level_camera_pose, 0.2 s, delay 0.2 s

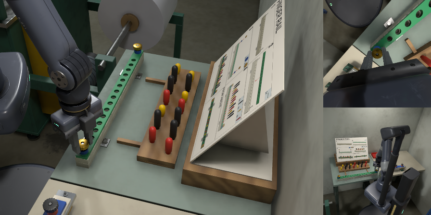R -165 675 602, 1 100 -1, 65 0 76, 29. Base. Camera 745, 3 67 74, 100 -4 0
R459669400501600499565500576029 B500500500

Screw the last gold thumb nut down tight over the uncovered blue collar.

R459669400500600499589500545015
